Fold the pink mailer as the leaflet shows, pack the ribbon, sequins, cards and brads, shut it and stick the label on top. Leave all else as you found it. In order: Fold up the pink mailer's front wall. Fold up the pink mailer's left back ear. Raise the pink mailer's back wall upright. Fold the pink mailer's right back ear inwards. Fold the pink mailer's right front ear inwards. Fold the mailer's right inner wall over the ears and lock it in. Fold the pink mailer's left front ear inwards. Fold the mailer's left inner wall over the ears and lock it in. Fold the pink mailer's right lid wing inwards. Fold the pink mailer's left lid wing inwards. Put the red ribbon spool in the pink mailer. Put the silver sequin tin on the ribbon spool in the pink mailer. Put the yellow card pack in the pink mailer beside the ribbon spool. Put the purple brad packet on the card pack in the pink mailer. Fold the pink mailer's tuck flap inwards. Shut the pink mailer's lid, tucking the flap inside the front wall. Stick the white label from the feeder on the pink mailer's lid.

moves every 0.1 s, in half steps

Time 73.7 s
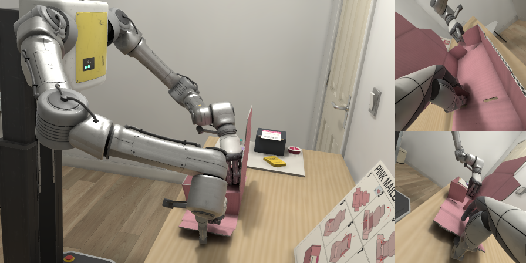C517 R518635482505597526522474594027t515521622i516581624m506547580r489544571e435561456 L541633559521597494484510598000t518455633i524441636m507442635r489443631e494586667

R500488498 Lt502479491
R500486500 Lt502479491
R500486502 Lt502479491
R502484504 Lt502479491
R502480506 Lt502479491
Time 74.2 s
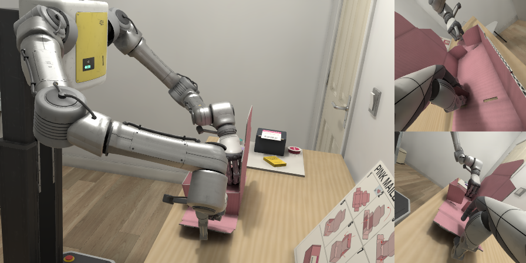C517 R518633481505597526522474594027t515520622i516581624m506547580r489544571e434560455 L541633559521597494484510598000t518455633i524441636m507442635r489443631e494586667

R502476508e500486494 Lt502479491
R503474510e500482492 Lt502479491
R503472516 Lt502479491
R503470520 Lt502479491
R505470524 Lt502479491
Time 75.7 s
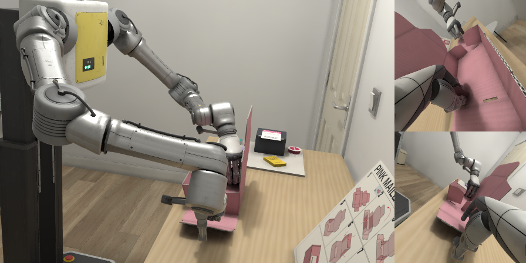C517 R518631478505596526522473594028t515520622i516581624m506547580r489544571e435559454 L541633559521597494484510598000t518455633i524442636m507442635r489443631e494586667

R502510504 Lt502479491
Lt502479491
Lt502479491
Lt502479491
R500502504 Lt502479491
R503502512 Lt502479491
R506502530 Lt502479491
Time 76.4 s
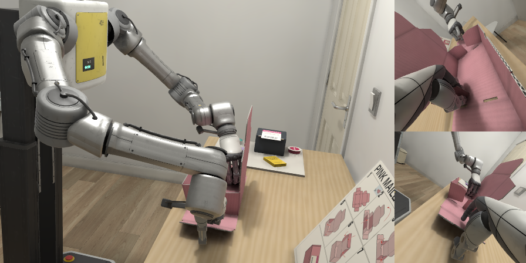C517 R518634479505597526522474594028t515520622i516581624m506547580r489544571e435560455 L541633559521597494484510598000t518455633i524441636m507442635r489443631e494586667

R509498542 Lt502479491
R508484538 Lt502479491
R506466530 Lt502479491
R506448528 Lt502479491
R506438534 Lt502479491
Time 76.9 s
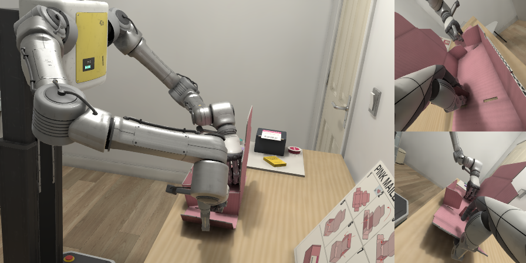C517 R520628488505597525522474594028t515520622i516581624m506547580r489544571e434558454 L541633559521597494484510598000t518455633i524442636m507442635r489443631e494586667

R509434544e501466488 Lt502479491
R511436553 Lt502479491
R514442565 Lt502479491
R515450575 Lt502479491
R517462585 Lt502479491
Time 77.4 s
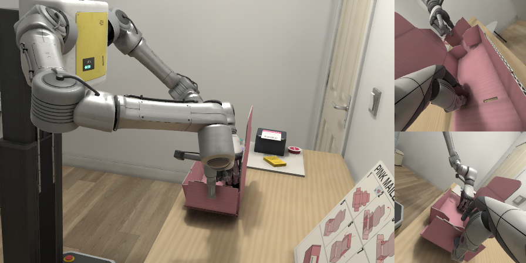C517 R522613502505597525522474594029t514519622i516581624m506547580r489544571e435551452 L541633558521598494484510598000t518455633i524442636m507442635r489443631e494586667

R517472583t500502500e525494511 Lt502479491
R509488554t500503500e521496509 Lt502479491
R503496520 Lt502479491
Lt502479491
Lt502479491
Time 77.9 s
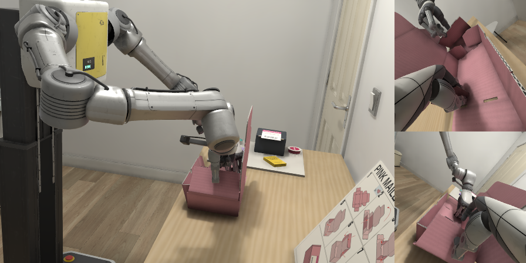C517 R524609513505597525522474594028t515520622i516581624m506547580r489544571e438549453 L541633558521597493484510598000t518455633i524442636m507442635r489443631e494586667

R500498494 Lt502479491
R494480464 Lt502479491
R488468433 Lt502479491
R483474409 Lt502479491
R480492403e477486485 Lt502479491
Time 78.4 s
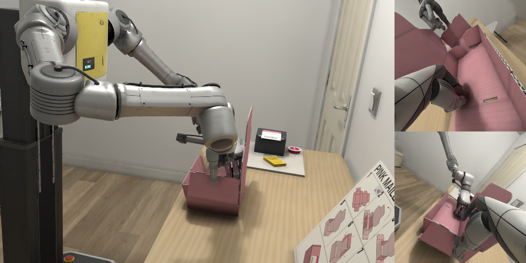C517 R522604501505597526522474594027t515521622i516581624m506547580r489544571e433547450 L541633558521597493484510598000t518455633i524442636m507442635r489443631e494586667

R483500413500498500500e485490491 Lt502479491
R488500427t500499500e492494494 Lt502479491
R488502437498498500500e496494496 Lt502479491
R489502443498498500500e498498498 Lt502479491
R494500464 Lt502479491
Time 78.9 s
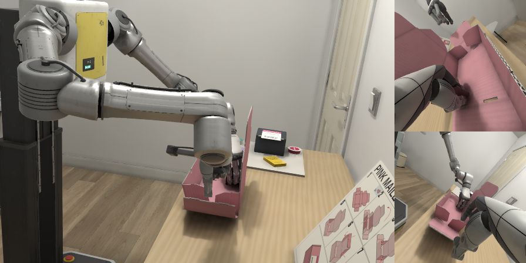C517 R518604481506597526521474594027t515521622i516581624m506547580r489544571e430544448 L541633558521597493484510598000t518455633i524442636m507442635r489443631e494586667

Lt502479491
Lt502479491
Lt502479491
Lt502479491
Lt502479491
Rt500499501i500502502m500500501 Lt502479491
Rt498494507i501509508m500501514r500499506 Lt502479491
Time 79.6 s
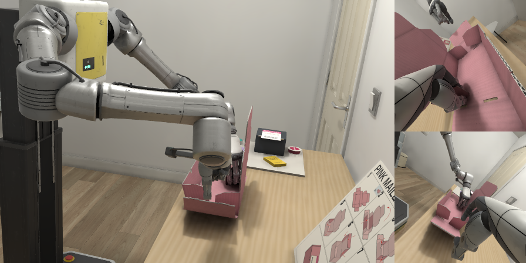C517 R518605479505597525520474594027t515521622i516581624m506547580r489544571e430544448 L541633558521597493484510598000t518455633i524442636m507442635r489443631e494586667

Rt496483511i503520511m499513536r499503530 Lt502479491
Rt495476509i506525508m499546549r498534555 Lt502479491
Rt496478503m501560536r499565549 Lt502479491
Ri505506500m501547515r501561524 Lt502479491
Rt499494499i503503499m501523501r501529503 Lt502479491
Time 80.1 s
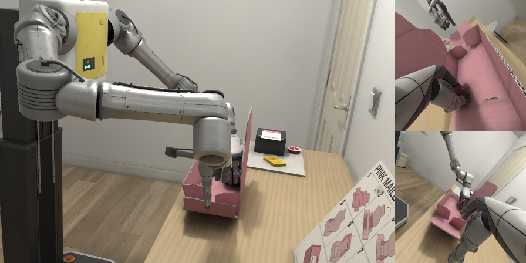C517 R518605479505597525520474594099t509492633i523610635m506605636r488601633e430544448 L541633558521597493484510598000t518455633i524442636m507442635r489443631e494586667

Rr501512498 Lt502479491
Rm500503500 Lt502479491
R496500494498508504500 Lt502479491
R487502485492522508500 Lt502479491
R483504477491532511500 Lt502479491
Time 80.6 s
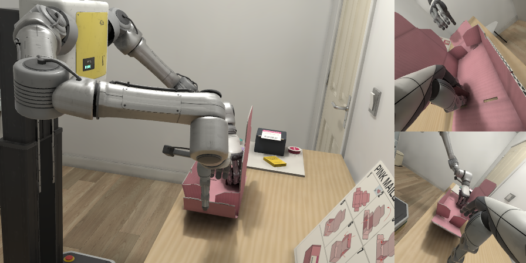C517 R516605478504597523528477593104t509490633i525613635m506613635r489613631e427543446 L541633558521597493484510598000t518455633i524442636m507442635r489443631e494586667

R480504475489534511500 Lt502479491
R480504475489534513500 Lt502479491
R481504477489534513500 Lt502479491
R483504477491534511500 Lt502479491
R480504475491534511500 Lt502479491
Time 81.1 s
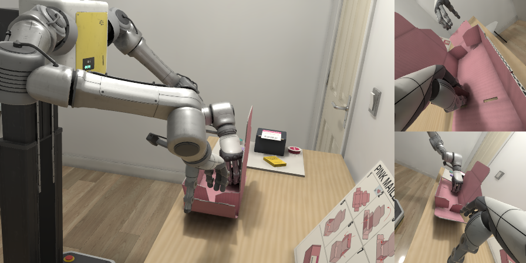C517 R511606470499599513557490581104t509490633i525613634m506613635r489613631e416536442 L541633558521597493484510598000t518455633i524442636m507442635r489443631e494586667

R480504475489534511500e475466491 Lt502479491
R482506475489534511500e480466493 Lt502479491
R483506479491534511500 Lt502479491
R483508483493536510500 Lt502479491
R488510493494536506500 Lt502479491
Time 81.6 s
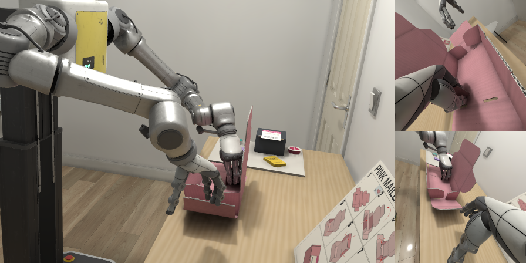C517 R506608464492599506580503560104t509490633i525613634m506613635r489613631e410528440 L541633558521597493484510598000t518455633i524442636m507442635r489443631e494586667

R492516502498538502500 Lt502479491
R495520512500538498500 Lt502479491
R495520518502538496500 Lt502479491
R495522524506536494500 Lt502479491
R495522524506536494500 Lt502479491
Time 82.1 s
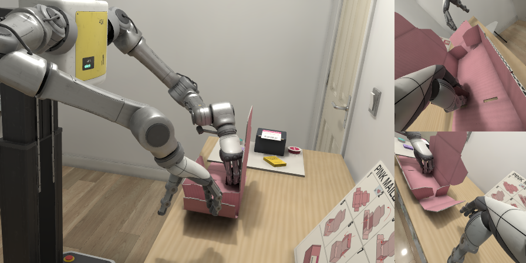C517 R504613466495599509595502530104t509490633i525613634m506613635r489613631e404527440 L541633558521597493484510598000t518455633i524442636m507442635r489443631e494586667

R495524524506536494500 Lt502479491
R498524526508538494500 Lt502479491
R498524526509536489500 Lt502479491
R496524526511532485500e460570508 Lt502479491
R494524526515528481500 Lt502479491
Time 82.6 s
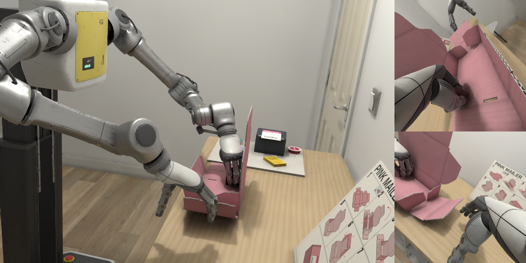C517 R504618472505599515600495501104t509490633i525613634m506613635r489613631e395541441 L541633558521597493484510598000t518455633i524442636m507442635r489443631e494586667

R494524526519524479500 Lt502479491
R495518516515518483500 Lt502479491
R498510506507508490500 Lt502479491
Lt502479491
R502502500500500500500 Lt502479491
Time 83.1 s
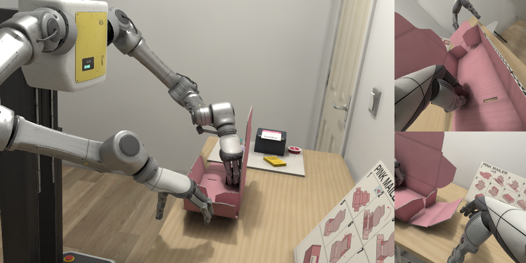C517 R503622477521595524597482485104t509490633i525613634m506613635r489613631e387555444 L541633558521597493484510598000t518455633i524442636m507442635r489443631e494586667

Lt502479491
Lt502479491
R503496516502502496500 Lt502479491
R506494538505506490500 Lt502479491
R509488558505506488500 Lt502479491
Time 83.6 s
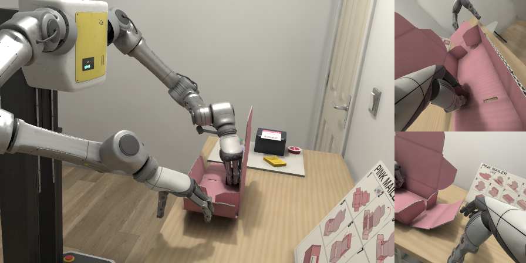C517 R504622480524594526596480483104t509490633i525613634m506613635r489613631e385560446 L541633558521597493484510598000t518455633i524442636m507442635r489443631e494586667

R514480567501502490500 Lt502479491
R516476571498500492500 Lt502479491
R514476573498500492500i500499501 Lt502479491
R515482577496500492500e522552527 Lt502479491
R515494583489502491500e528566538 Lt502479491
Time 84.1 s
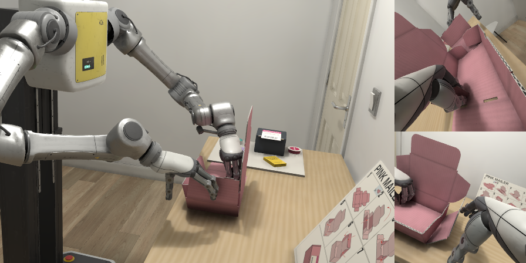C517 R507616498532591524594472481104t509490633i524612635m506613635r489613631e387574453 L541633558521597493484510598000t518455633i524442636m507442635r489443631e494586667

R519502587480506493500i501499500 Lt502479491
R519506589470508498500 Lt502479491
R525506579468510502500i502500500 Lt502479491
R532506558472508506500i502502500 Lt502479491
R535506542480502507500 Lt502479491
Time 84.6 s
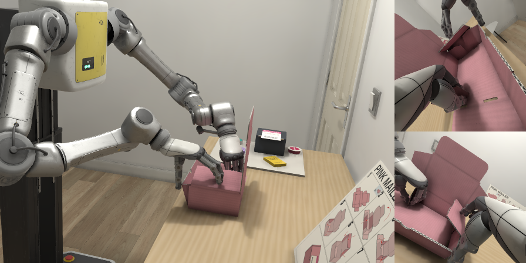C517 R513617516536593501592465481104t509489633i524610636m506613635r489613631e403592467 L541633558521597493484510598000t518455633i524442636m507442635r489443631e494586667

R534508534487494511500i503503499 Lt502479491
R530510530493486512500e558486499 Lt502479491
R526512527497480512500 Lt502479491
R517514519499476516500 Lt502479491
R511516511501478520500t500502501 Lt502479491
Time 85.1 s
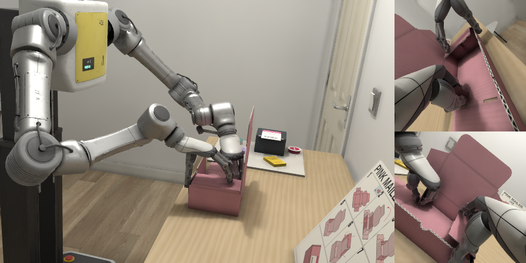C517 R519619523527596498596473495104t509489633i527613634m506614635r489613631e416589467 L541633558521597494484510598000t518455633i524442636m507442635r489443631e494586667

R506512508501484518500i499499500 Lt502479491
Ri498499500m501498500 Lt502479491
Rt500502501 Lt502479491
R500502500m501497500 Lt502479491
Rt500502501 Lt502479491
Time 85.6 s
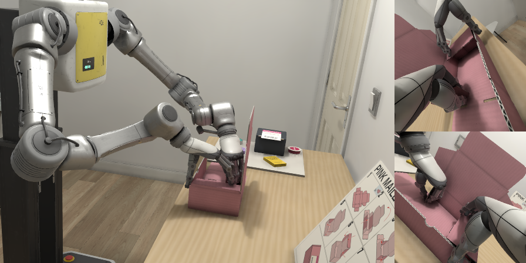C517 R520620524520598500598480502104t509490633i525612635m507614635r489613631e419586465 L541633558521597493484510598000t518455633i524442636m507442635r489443631e494586667

Rm501497501 Lt502479491
R502506502500498508500m500497501 Lt502479491
R502510504501494516500 Lt502479491
R504514504497494522500m500497501 Lt502479491
R502516502493498524500 Lt502479491
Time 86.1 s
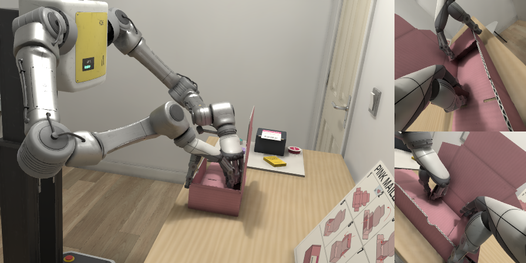C517 R519622524509600499599491505104t509490633i525612635m507611636r489614631e423583464 L541633558521597494484510598000t518455633i524442636m507442635r489443631e494586667

R500518500489502523500m500499500 Lt502479491
R498520496489506519500m500502499 Lt502479491
R498516494491508517500r499497501 Lt502479491
R498512496495506512500r499496502 Lt502479491
R498512496497504510500 Lt502479491
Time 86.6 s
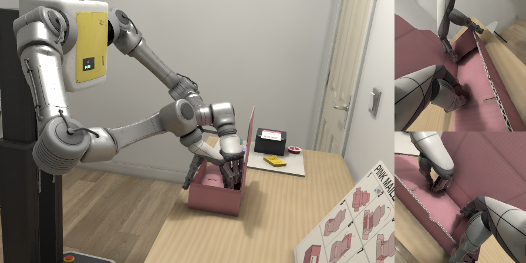C517 R518625523495600492600505501104t509490633i525612635m507613635r490617630e431581466 L541633559521598493484510598000t518455633i524441636m507442635r489443631e494586667

Rr498493503 Lt502479491
Rr498492502 Lt502479491
Rr497492502 Lt502479491
Lt502479491
R498502496500496500500r497493502 Lt502479491
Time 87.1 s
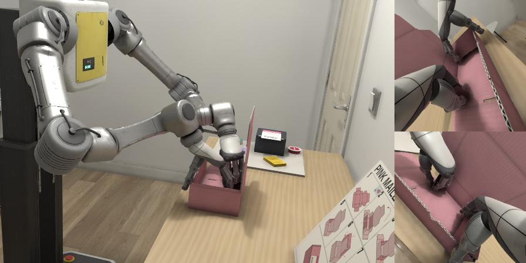C517 R518626523493599491600507501104t509490633i525612635m507613635r489615631e432581466 L541633559521598493484510598000t518455633i524441636m507442635r489443631e494586667

R491502490500488500500t500500499 Lt502479491
R487504485500476500500e482472471 Lt502479491
R487502481500468502500t500499500r498494501 Lt502479491
R489500477500464502500 Lt502479491
R491500477502464500500 Lt502479491
